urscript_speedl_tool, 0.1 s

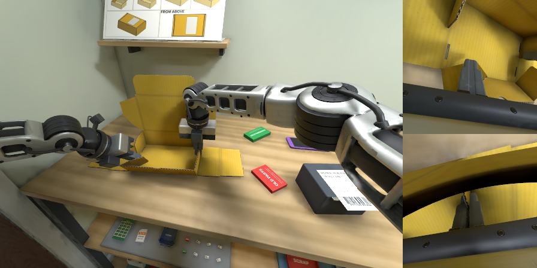R -10 363 435, 1 100 8, 100 0 -9, 2. L -205 344 380, 36 78 52, 92 -38 -7, 0. Base. Head 0 34. Camera 1197, 0 56 83, 100 0 0

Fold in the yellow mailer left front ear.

speedl(in_tool([0.000, 0.000, 0.000, 0.00, 0.00, 0.00]), a=5) # right
rq_move(255) # right
speedl(in_tool([-0.065, 0.020, 0.014, -0.17, -0.01, -0.12]), a=5) # left
rq_move(255) # left
set_base([0.000, 0.000, 0.00])
set_head([0.00, 0.00])
